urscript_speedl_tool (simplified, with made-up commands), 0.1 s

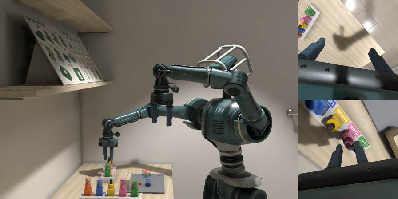R -245 505 2059, 1 100 2, 90 0 -43, 30. L 51 196 1434, 0 100 0, 48 0 -88, 110. Base. Camera 1485, 0 7 100, 100 0 0

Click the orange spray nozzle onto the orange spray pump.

right: speedl(in_tool([-0.045, 0.139, -0.048, 0.01, 0.00, -0.93]), a=5)
right: rq_move(185)
left: speedl(in_tool([0.000, 0.000, 0.000, 0.00, 0.00, 0.00]), a=5)
left: rq_move(0)
set_base([0.000, 0.000, 0.00])
